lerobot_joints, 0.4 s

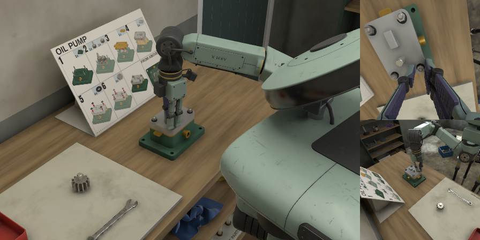R joints 72 115 -71 106 -60 99 137, 644 -87 112, 0 0 -100, -99 11 0, 19. Torso joints 582. Base. Camera -154 598 848, 61 -55 -57, -67 -75 1
{"j1.pos": 72.0, "j2.pos": 115.1, "j3.pos": -71.4, "j4.pos": 106.2, "j5.pos": -60.4, "j6.pos": 99.0, "j7.pos": 137.4, "grip.pos": 16, "t1.pos": 581.8, "forward.pos": 0.0, "left.pos": 0.0, "turn_left.pos": 0.0}

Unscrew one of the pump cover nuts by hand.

{"j1.pos": 71.9, "j2.pos": 115.1, "j3.pos": -71.5, "j4.pos": 106.2, "j5.pos": -60.4, "j6.pos": 99.0, "j7.pos": 137.7, "grip.pos": 0, "t1.pos": 581.9, "forward.pos": -0.1, "left.pos": 0.0, "turn_left.pos": 0.0}
